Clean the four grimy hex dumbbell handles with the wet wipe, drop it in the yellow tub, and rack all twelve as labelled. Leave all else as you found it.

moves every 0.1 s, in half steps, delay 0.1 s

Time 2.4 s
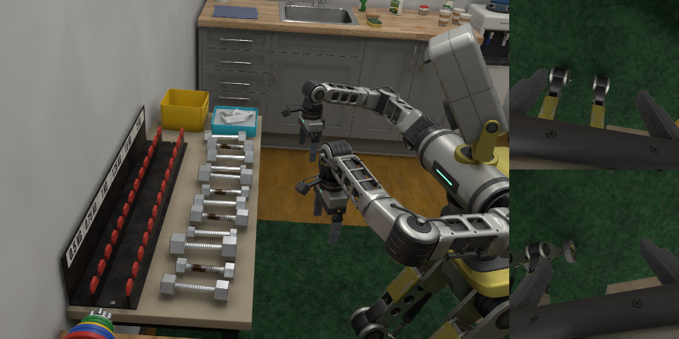C531 R550705628500600500478500598110e615667654 L551697513500600500478500598110e581652448

hold
R500494500 L500494500
R500484500e500484500 L500484500e500484500
R500474500e500472500 L500474500e500472500
R500476500e500472500 L500476500e500472500
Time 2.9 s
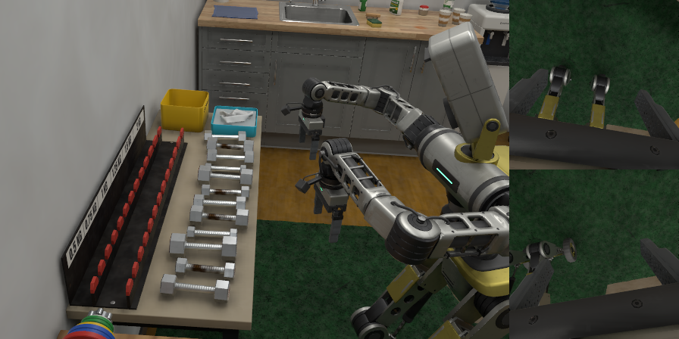C531 R550703628500600500478500598110e615666654 L551695513500600500478500598110e581651448

R500488500e500486500 L500488500
hold
hold
hold
B500500494
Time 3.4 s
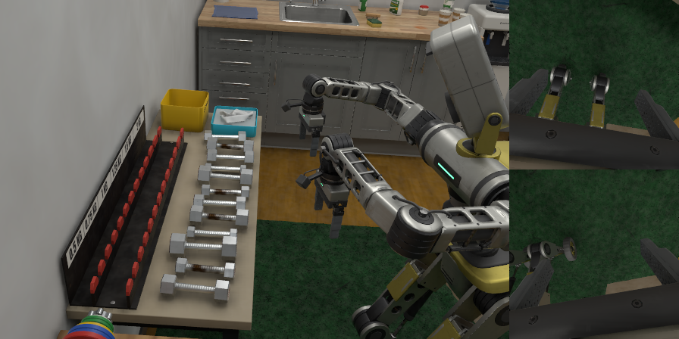C531 R550700628500600500478500598110e615662654 L551692513500600500478500598110e581647448

B500500483
B500500470
R501500502 L501500502 B500500459
R503500501 B500500449
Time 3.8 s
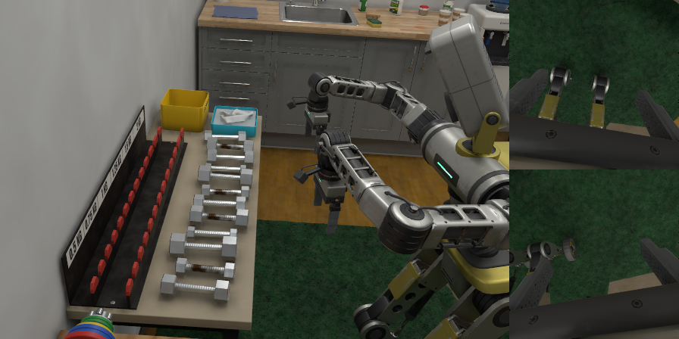C531 R556700634500600500484500599110e621662656 L550692519500600500484500599110e577647451

R503500501 L501500502 B500500440
B500500432
R501500502 L499500503 B500500426
B500500423
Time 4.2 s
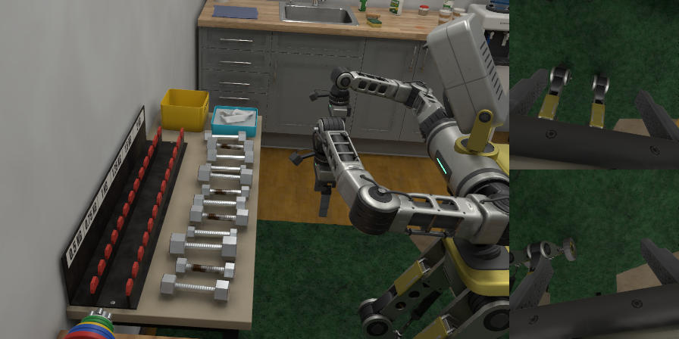C531 R578700650500600500503500600110e643663659 L550692538500600500503500600110e565647465

B500500421
B500500421
B500500423
B500500428
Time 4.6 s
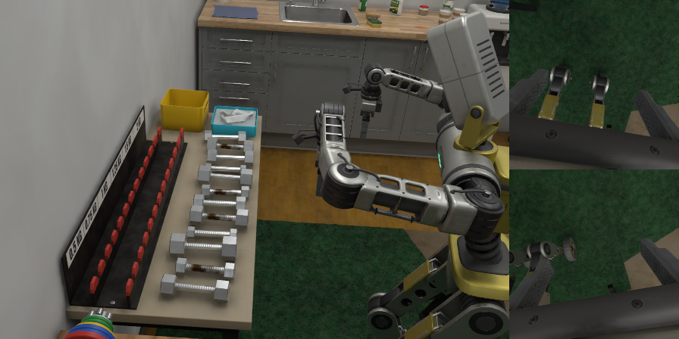C531 R608700664500600500526500597110e674663657 L555692561500600500526500597110e552647487

B500500434
B500500442
B500500452
L499500498 B500500462
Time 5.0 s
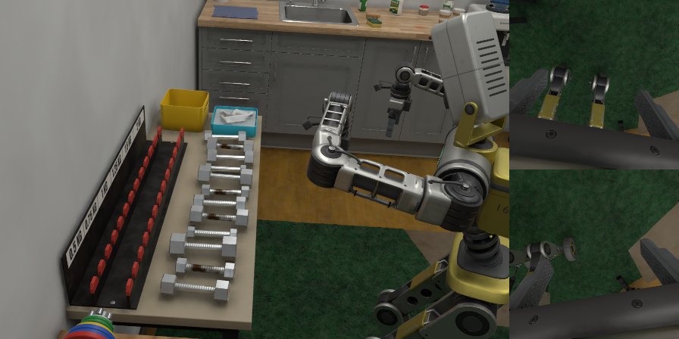C531 R634700669500600500544500590110e699663650 L562692578500600500544500590110e546647507

R497500499 B500500473
L499500498 B500500486
R497500499 L499500498 B502500496
B509500500
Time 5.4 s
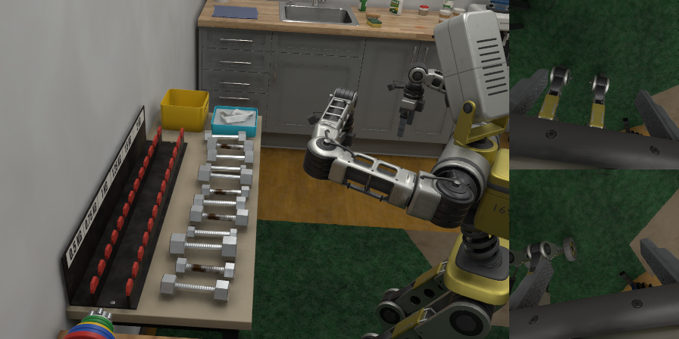C531 R643700670500600500550500587110e709663645 L566692584500600500550500587110e544647516

R498500501 B519500501
B529500500
B538500500
B546500500
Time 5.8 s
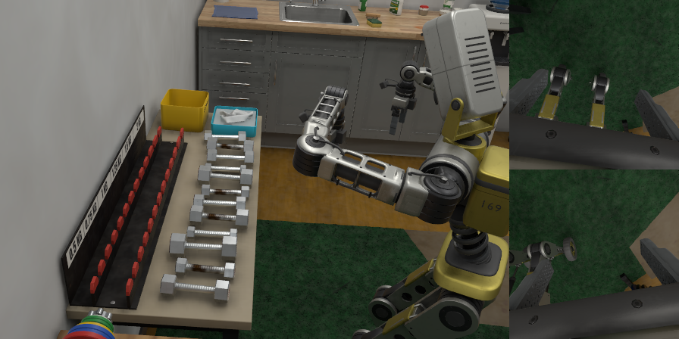C531 R635700674500600500549500587110e702663649 L558692588500600500550500587110e538647519

B553500500
B560500499
B565500499
B568500500
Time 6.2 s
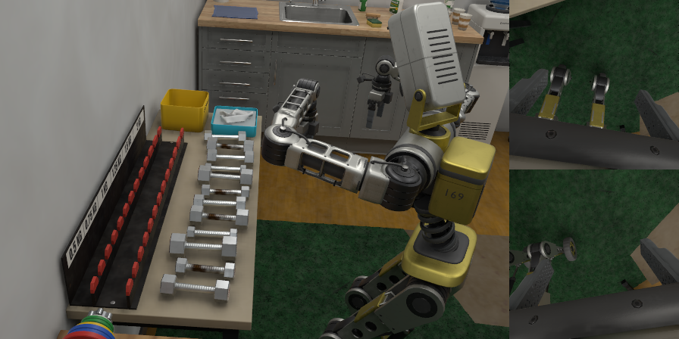C531 R615700686500600500550500587110e683663660 L538692600500600500550500587110e519647530

B569500500
B570500500
B569500500
B567500500
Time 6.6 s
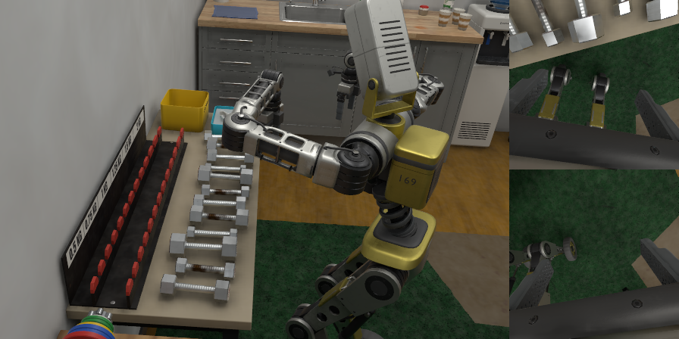C531 R589700701500600500550500587110e658663675 L512692615500600500550500587110e493647545

B563500500
B558500500
B552500500
B545500500
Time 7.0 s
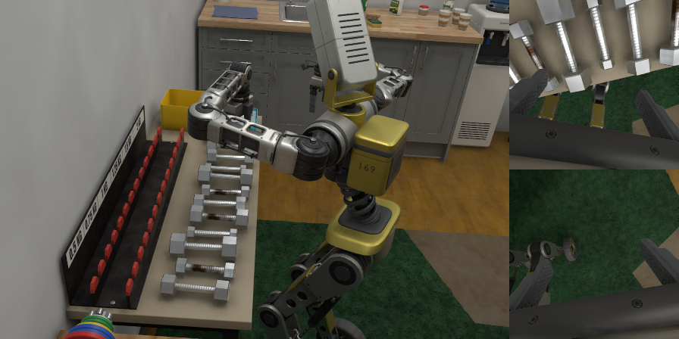C531 R566700714500600500550500587110e634662688 L489692628500600500550500587110e470647558

B536500500
B527500500
B517500500
B508500500
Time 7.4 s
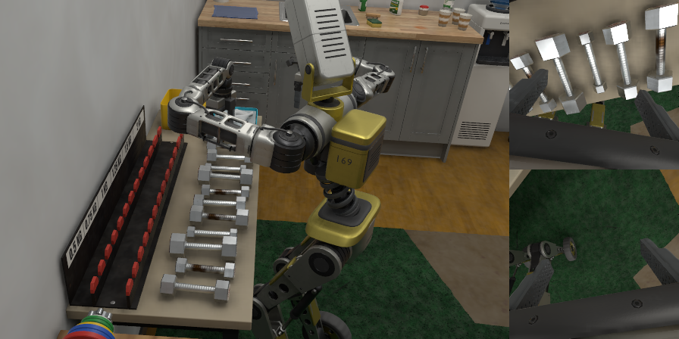C531 R553700721500600500550500587110e620662696 L476692635500600500550500587110e455647566

B501500504
B499500513
B499500525
R497500499 B500500536
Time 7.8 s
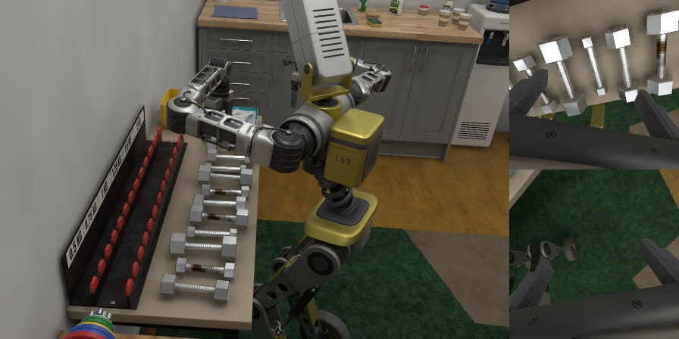C531 R549700721500600500547500588110e617663698 L475692633500600500547500588110e454647566

R497500499 L497500499 B501500545
R497500499 L499500498 B501500554
B501500562
B500500569
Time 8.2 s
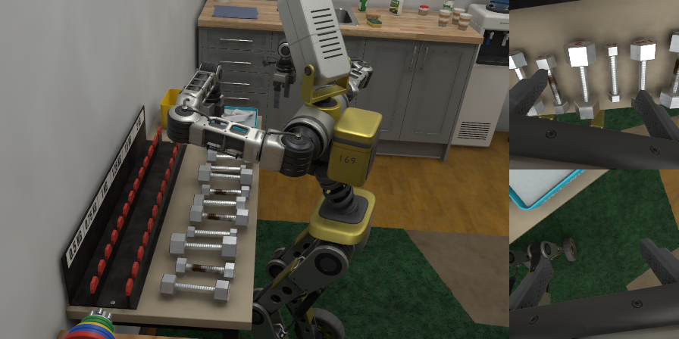C531 R529700718500600500534500594110e601662704 L468692620500600500535500594110e457647552

R500500500 L499500498 B500500574
B500500578
B500500580
B500500581
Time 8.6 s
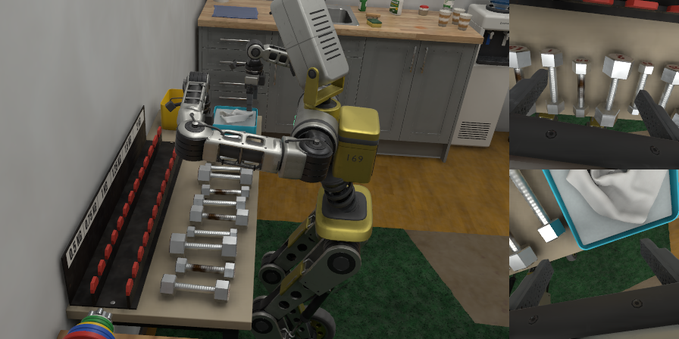C531 R499700708500600500513500599110e573662710 L461692599500600500513500599110e465647530

R500500500 B500500581
B500500579
B500500576
B500500571
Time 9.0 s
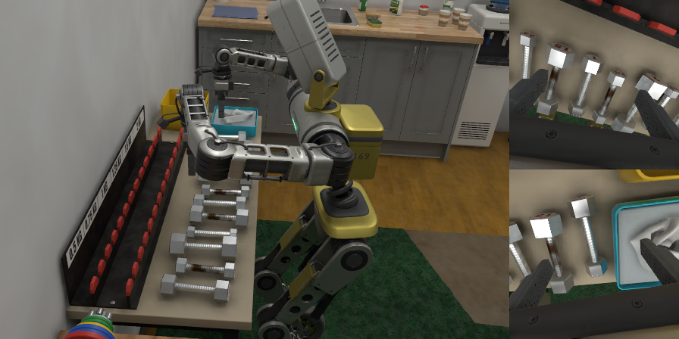C531 R471700690500600500489500599110e542662709 L460692575500600500489500599110e480647509

B500500565
B500500557
B500500549
L501500502 B500500540
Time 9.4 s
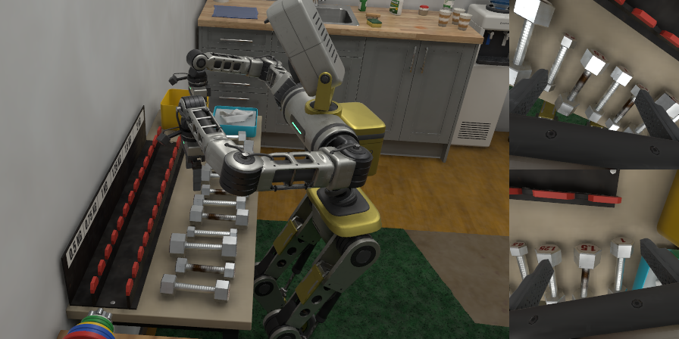C531 R452700671500600500471500596110e517662703 L463692556500600500471500596110e496647495

R501500502 B500500530
B500500519
R501500502 L499500503
R501500502
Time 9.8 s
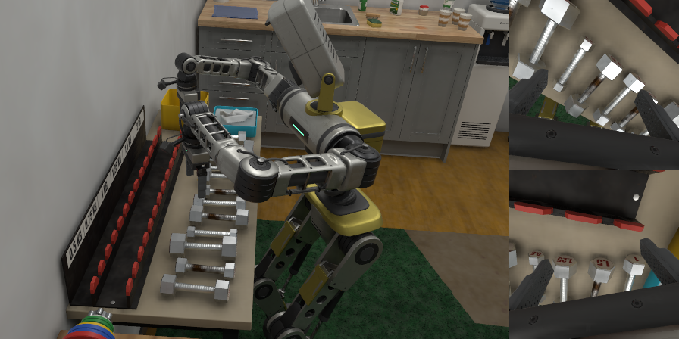C531 R446700662500600500463500593110e506662699 L465692548500600500463500593110e504647489

hold
hold
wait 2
R499500498
R498500496500498500500
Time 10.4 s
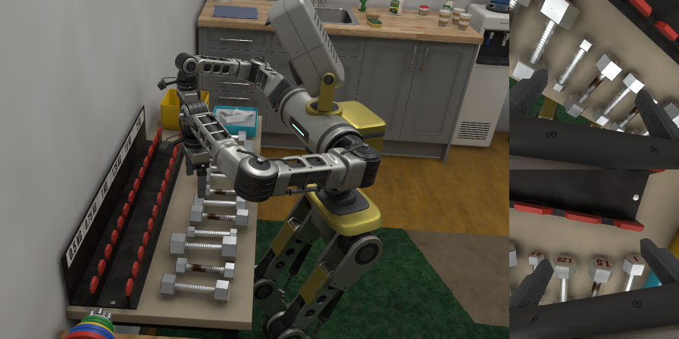C531 R446700663500600500464500593110e506662699 L465692549500600500464500593110e504647489

R495500493
R494500490500496500500
R491500489500494500500
R490498487502492499500e484494494
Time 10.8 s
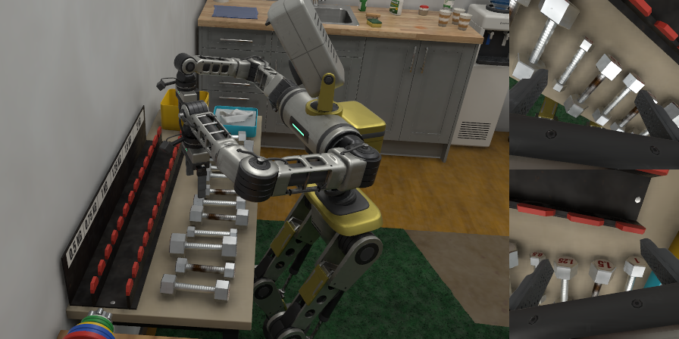C531 R445700661500600500462500593110e505661698 L465692549500600500464500593110e504647489

R489496485502492499500e482494493
R487494484503492501500e482490493
R485494485503492501500e484486492
R486494487504492500500e484482492
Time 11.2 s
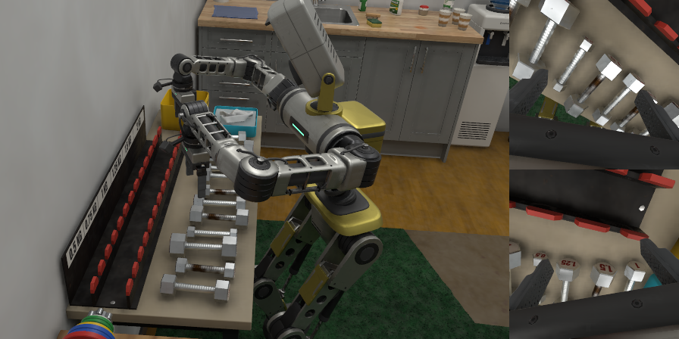C531 R443700658500600501457499590110e501660697 L465692549500600500464500593110e504647489

R485490489507492501500
R486488493507494501500
R486484497508494503500
R484482504510494502500e490474491
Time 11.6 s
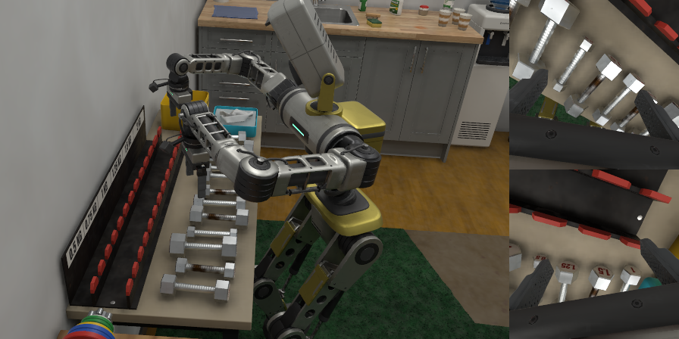C531 R439698656499600506452494587110e497655695 L465692549500600500464500593110e504647489

R486480513510496502500
R486478519512500503500e498476494
R490476528512502503500e507440495
R491470536513504505500e516432497
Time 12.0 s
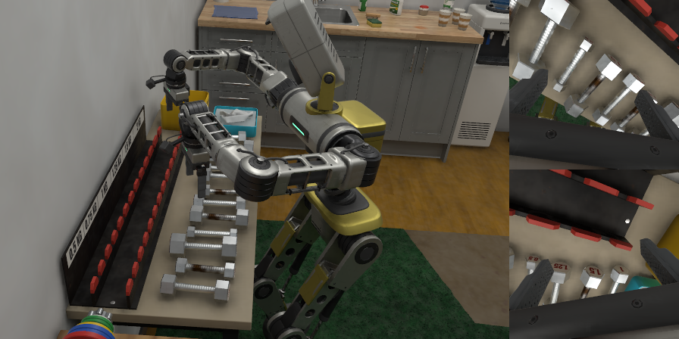C531 R436694658497599513450487585110e495650694 L465692549500600500464500593110e504647489

R496464552513508505500e526434500
R500462563513512505500e531446502
R506468565512514503500e534456503
R512468569510514504500e539462505
